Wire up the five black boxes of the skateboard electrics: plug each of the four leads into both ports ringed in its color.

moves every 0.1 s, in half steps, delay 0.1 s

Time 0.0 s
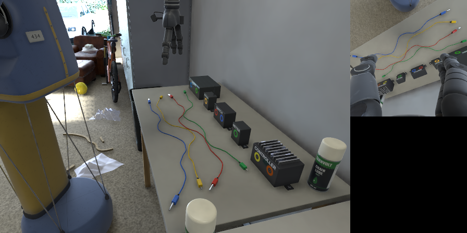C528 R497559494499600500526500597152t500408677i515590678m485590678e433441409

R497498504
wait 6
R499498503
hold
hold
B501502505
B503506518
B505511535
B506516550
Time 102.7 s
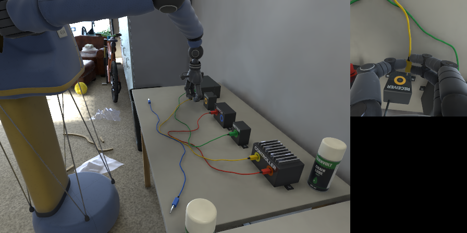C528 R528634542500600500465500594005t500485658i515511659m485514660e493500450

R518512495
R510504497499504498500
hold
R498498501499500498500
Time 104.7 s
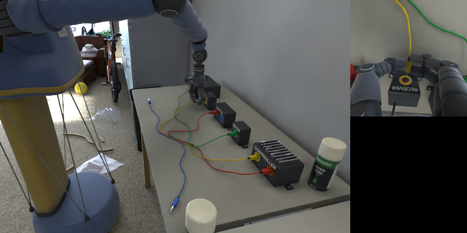C528 R531636541498600500468500595005t500485658i515511659m485514660e493502453

R512496505499500507500
R511496503
R508496503498500501500
R506498504
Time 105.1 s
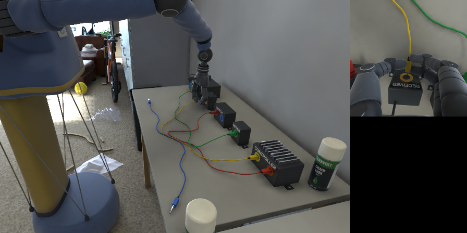C528 R534636542494600499468499595005t500485658i515511659m485514660e494502455

R503498505
hold
hold
hold
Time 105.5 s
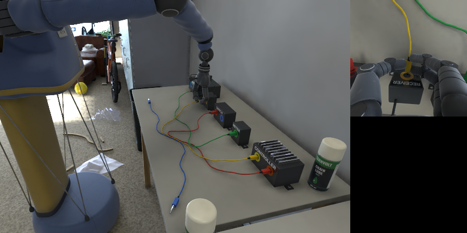C528 R535636542494600498468500595005t500485658i515511659m485514659e494502456

R502498504
R505498504502500499500
R507498505501500497500
R510498506
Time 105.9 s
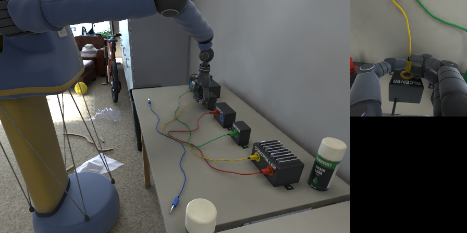C528 R535636542494600499469499595005t500485658i515511659m485514659e494502456

R512498505
R513498507501500497500
R513496507
R513496507500500496500
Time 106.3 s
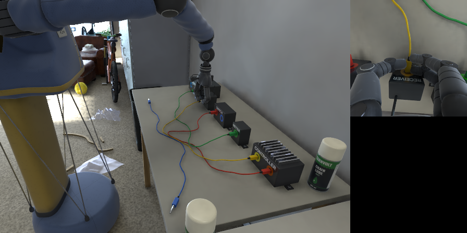C528 R537636543496600499469500595005t500485658i515511659m485514659e494503457

R515496508502500495500
R520496508
R525496510
R528496511
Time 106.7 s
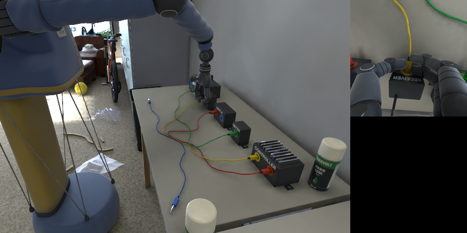C528 R538636543498600500468500595005t500485658i515511659m485514659e494503456

R499498503500500500500
R499498503500502500500
hold
hold
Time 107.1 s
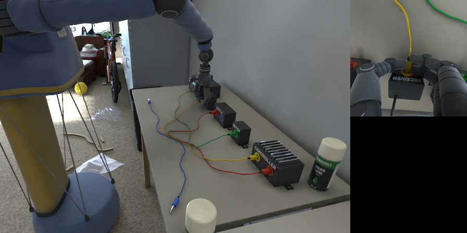C528 R538636543499600500468500595005t500485658i515511659m485513659e494503455

hold
hold
R499494503
R496494500
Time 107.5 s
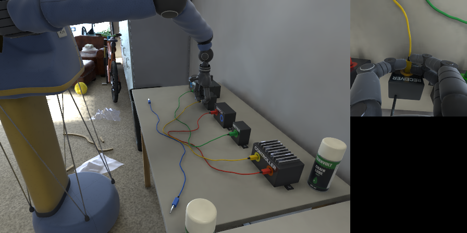C528 R538636543499600500468499595005t500485658i515511659m485513659e494503455

hold
hold
hold
hold
R499496503
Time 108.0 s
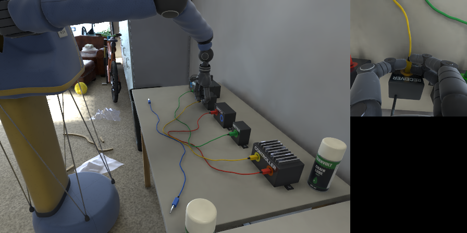C528 R538636543498600500468500595005t500485658i515511659m485513660e494503455

R502496504
hold
hold
R504496503t500515491i500489494m500487493
Rt500506496i500498498m500496497
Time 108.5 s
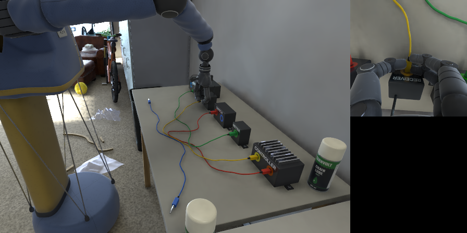C528 R538636543498600500468500595005t500485658i515511659m485513660e494503455

Rt500494501i500509501m500506500
Rt500490502i500513501m500510500
R499496503t500489502i500513501m500511500
R495494503t500494500i500507500m500511501
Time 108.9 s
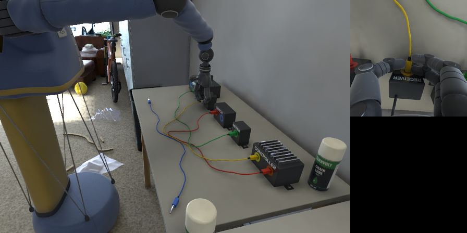C528 R538636542498600500468500595014t500480659i515517660m485516659e494503455

R492490502i500502500m500509501
R489486501499500498500t500501499m500506501
R477476503499494498500m500501501
R463468503501486497500m500497500
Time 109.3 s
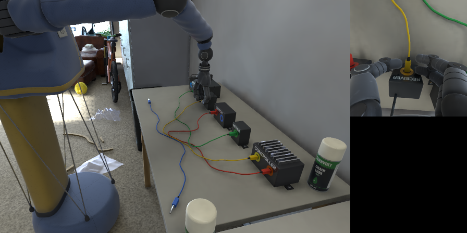C528 R536634543499600500468500595029t500475658i515524660m485528660e493501454

R445468508501474497500m500496500e495472489
R430472513500462500500e495468498
R418484519500454500500e496476500
R413492519500450500500e496482502
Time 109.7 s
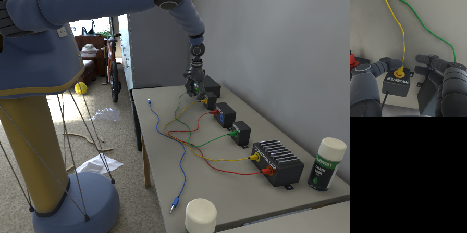C528 R524628545500600500448500585026t500475658i515524660m485524660e492494452

R410500517498446501500e498486505
R409502515499444503500e499486512
R409504515499444503500
R410504517500444500500
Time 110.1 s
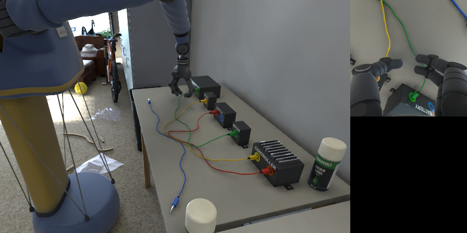C528 R505629548500600500418500558026t500475658i515524660m485524660e491490454

R409504515500444500500
R411504514499446503500e499490525
R412506516499446503500e500490531
R412508516500448500500e501496533
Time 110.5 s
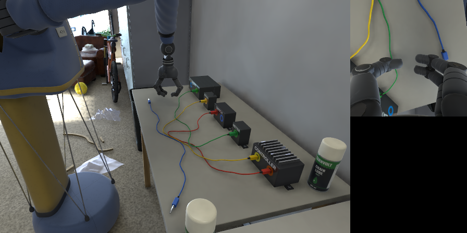C528 R486630551500600500402500520026t500475658i515524660m485524660e491488460

R415512514500452500500e503504532
R420520514499458503500e504510534
R432526512499470503500
R445528510500478500500
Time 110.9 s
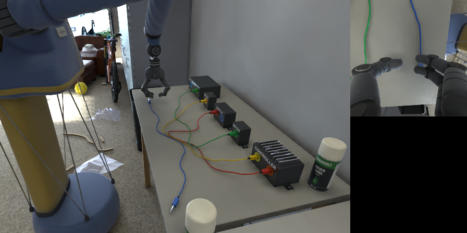C528 R469634554500600500401500486026t500475658i515524660m485524660e492489468

R463520507500486500500
R476514506500492500500
R487506502
R494500501
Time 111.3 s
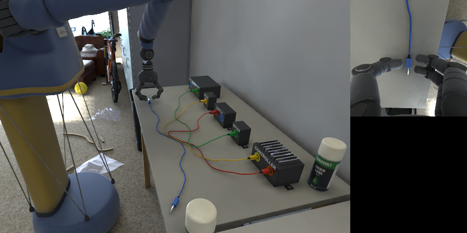C528 R462638556500600500403500477026t500475658i515524660m485524660e493492472

hold
hold
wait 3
R500508504i500499500m500499500
R500518509t500503499i500497499m500497499
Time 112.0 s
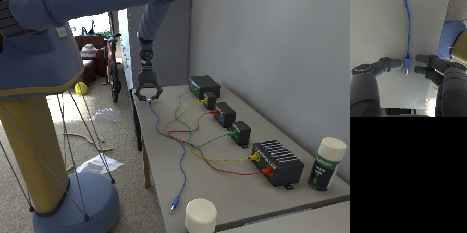C528 R462638556500600500403500477026t500475658i515524660m485524660e493492472

R500526509t500501500i500499500m500499500
R501528506t500504499i500497499m500496499
R499520503t500501500i500499500m500499500
R497510504t500503499i500497499m500497499
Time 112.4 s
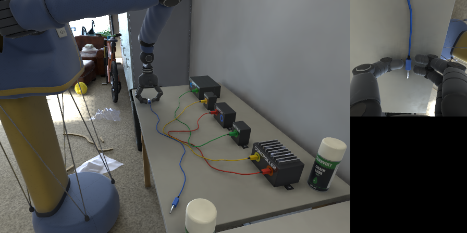C528 R462644557500600500403500477021t500478658i515522659m485521660e494497473

R496504502t500498501i500501501m500501501
Rt500498501
R498500501m500503501
Rt500498501m500503501
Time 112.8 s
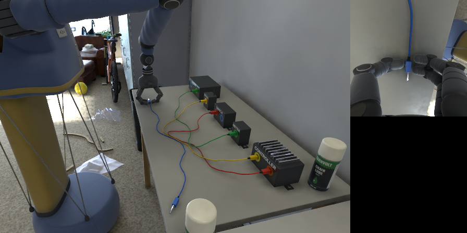C528 R462645557500600500403500477020t500478658i515521659m485520659e494498474

Rt500503501i500497501m500497501
Rt500505501i500496501
Rm500496501
Rt500504500i500495500m500495500
Rt500503500i500495500m500495500
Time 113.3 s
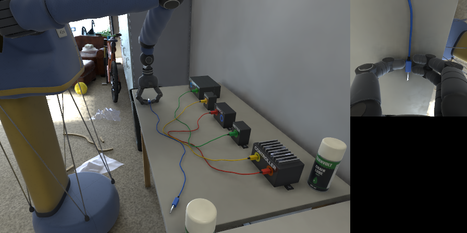C528 R462645557500600500403500477013t500482659i515517660m485518660e494498473

Rt500503500i500495500m500495500
Rt500498500i500496500m500501500
Rt500502498i500498499m500498499
Rt500509494i500493496m500492496
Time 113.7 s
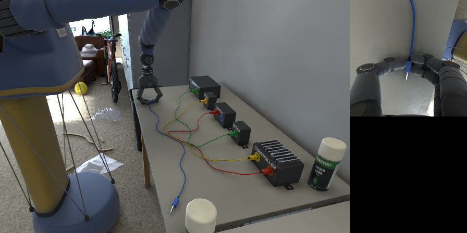C528 R462645557500600500403500477009t500483659i515513660m485515660e494497473

Rt500516491i500488494m500487494
Rt500517490i500487493m500486493
Rm500486493
Ri500487493m500485493
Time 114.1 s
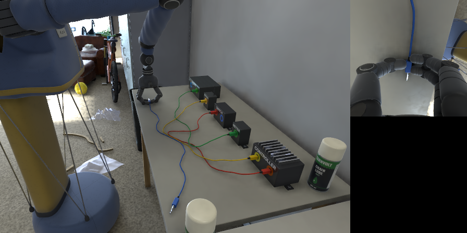C528 R462645557500600500403500477005t500485657i515511659m485514659e494498473

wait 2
R499494503
R499486503500502500500
R504472507500506500500e496478497
R509458513500510500500
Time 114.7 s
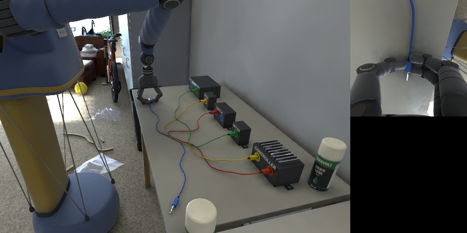C528 R462643557500600500402500478005t500485658i515511659m485514659e494495473

R519446524500516500500
R528444533498526501500
R538448544500536500500
R543462550500542500500
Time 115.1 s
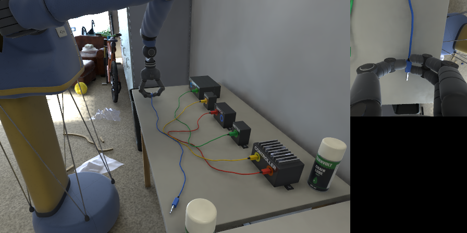C528 R468632562500600500400500493005t500485658i515511659m485514659e492489474

R547480552500546500500e499504525
R549492556500550500500e501514533
R549496556500552500500e503524532
R549498556499554498500e503524532
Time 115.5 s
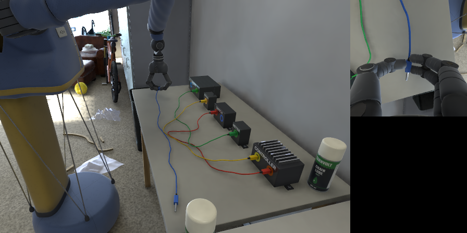C528 R478629573499600500404499528005t500485658i515511659m485514659e493491480

R548500554501554497500
R549500556501554497500
R549500556502552499500
R551500555500552500500
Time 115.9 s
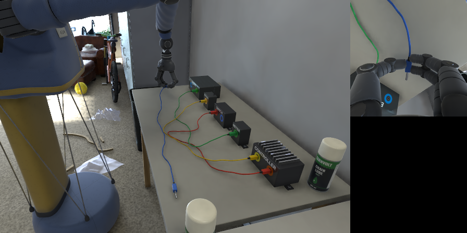C528 R490629585499600500423499564005t500485658i515511659m485514659e493497488

R548500554499552498500
R545504553501550497500e496526549
R543510550501542497500
R539516545501534497500
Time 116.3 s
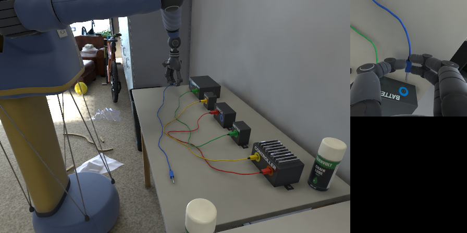C528 R501630596499600500452500588005t500485658i515511659m485514659e493502497

R532522537501524497500
R526522529501516497500
R516518519500508500500
R508510512500504500500
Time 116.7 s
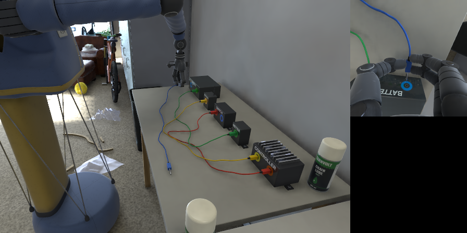C528 R508635603500600500467500594005t500485658i515511659m485514659e492508504

R503502505501502497500
hold
hold
hold
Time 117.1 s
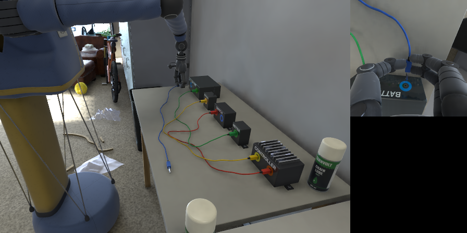C528 R508636604500600500468500595005t500485658i515511659m485514659e492509505

hold
hold
R498498501
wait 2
R504498503499502503500
R512496505498502505500
R514496506499500507500
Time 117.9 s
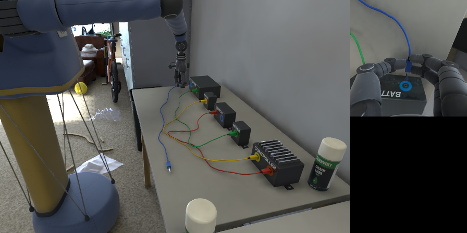C528 R509636604499600500469500595005t500485658i515511659m485514659e492509506

R514498506498500505500
R514498506
R512498505
R509498504
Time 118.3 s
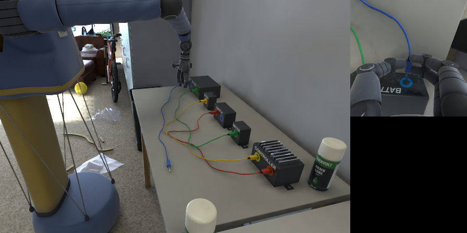C528 R513636605495600499469500595005t500485658i515511659m485514659e491510508

R505498502
R503498501
hold
hold
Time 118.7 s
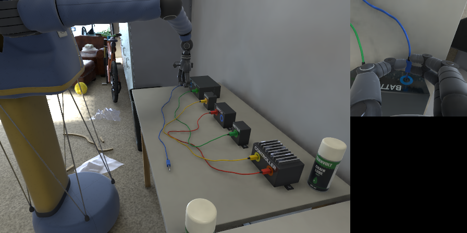C528 R514636606496600499469500595005t500485658i515511659m485514659e491510508

hold
hold
R504498503
R506498504
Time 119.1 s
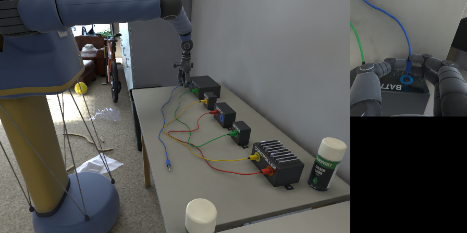C528 R515636606496600499469500595005t500485658i515511659m485514659e491510508

R509498504
R509498504
R509498504
R509498504
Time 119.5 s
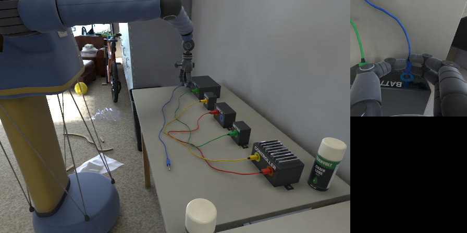C528 R517636606496600499469500595005t500485658i515511659m485514659e491510510

R510500506501500497500
R512500505
R512498505
R513496504
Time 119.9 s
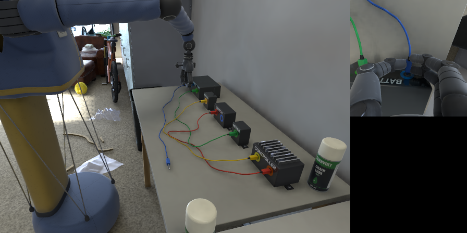C528 R519636607497600499469500595005t500485658i515511659m485514659e490511510

R514498506
R514498506
R514498506499498498500
R517498507501494497500
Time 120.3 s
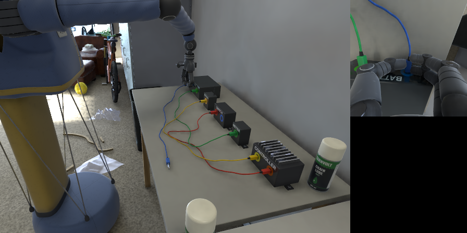C528 R520636607498600499468500595005t500484658i515511659m485513659e490511512

R520498508501494497500
R524496508500496500500e494498519
R528496511t500518489m500485492e493498522
R499500503e500502500
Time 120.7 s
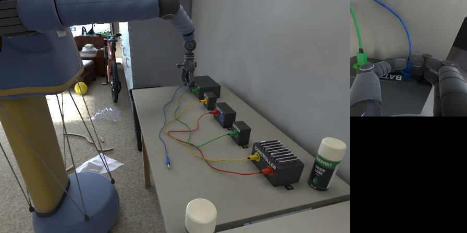C528 R521636607498600500464500593005t500484658i515511659m485513659e490510512

Re502504495
R501498502
hold
hold
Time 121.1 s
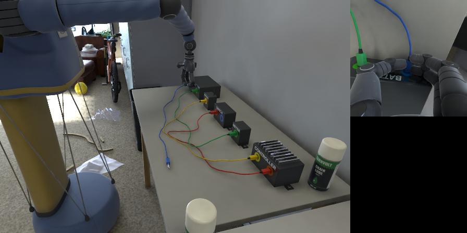C528 R521636607498600500464499593005t500485657i515511659m485513659e490510511

hold
R498496501
R496496500
hold
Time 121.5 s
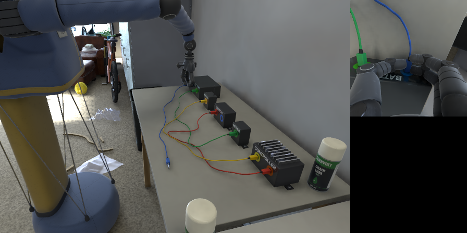C528 R521636607498600500464500593005t500485658i515511659m485513660e490510511

hold
hold
R498498501
R501498502
R503498501
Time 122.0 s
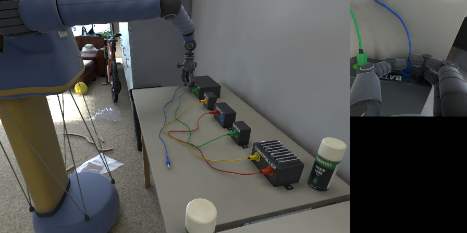C528 R521636607498600500464500593005t500485658i515511659m485513660e490510511

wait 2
R504498503t500515491i500489494m500487493
Rt500505496i500498498m500497497
Rt500494501i500509501m500507500
Rt500490502i500512501m500511500
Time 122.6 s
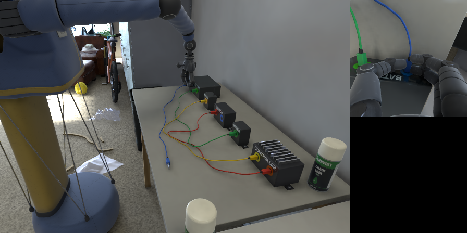C528 R521636607498600500464500593006t500484657i515512659m485514659e490510511

R499496503t500489503i500513502m500511501
R496496500t500494501i500507501m500511502
R491492500i500502500m500509501
R487486497499502498500m500506501
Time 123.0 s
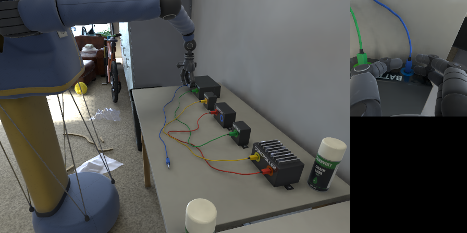C528 R520636607498600500464500593028t500474659i515524660m485526660e490510511

R482474487501508497500t500501499m500500501
R477468472501516497500m500497500
R471466447502526499500m500496500
R469472426500532500500m500497499e514472426
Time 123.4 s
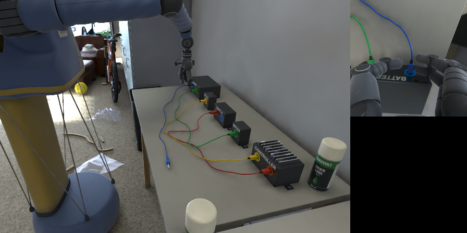C528 R516630601500600500475500597027t500475658i515524660m485525661e492506501

R472480405500536500500e512462413
R475488389500538500500e512474395
R480496378499538503500
R485500373499536503500
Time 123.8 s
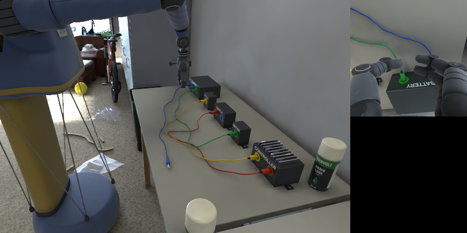C528 R510628578501600501502499600027t500475658i515524660m485524660e494500478

R486502372499534503500e502510376
R486502372498534501500e495508377
R485502373498534501500e489508378
R485502373498534501500e483508378
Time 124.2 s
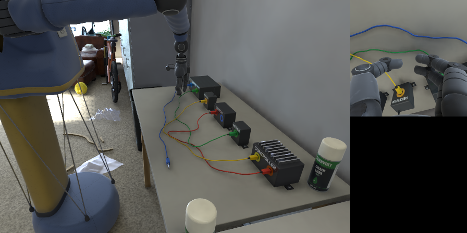C528 R507628550501600501528499596026t500475658i515524660m485524660e493502451

R487502374499534503500e477506379
R487502374498534501500e471508382
R486502372498534501500e464510377
R486502375498534501500e458508378
